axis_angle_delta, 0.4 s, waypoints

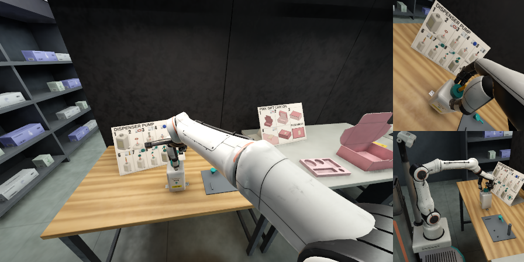R 546 181 921, 1 -1 -100, 98 18 1, 52, tips 21 30 177, 34 103 178, 9 103 178, -14 57 94, -30 55 84. Base. Camera 31 144 1374, 87 -13 -48, -14 -99 0

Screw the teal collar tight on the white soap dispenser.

position: -0.1 -0.2 0.0; rotation: 0.01 -0.01 1.00 27.4; gripper: 5.2; thumb: 0.0 0.0 0.0; middle: 0.0 0.0 0.0; ring: 0.0 0.0 0.0; little: 0.0 0.1 0.0
base: 0.0 0.0 0.0
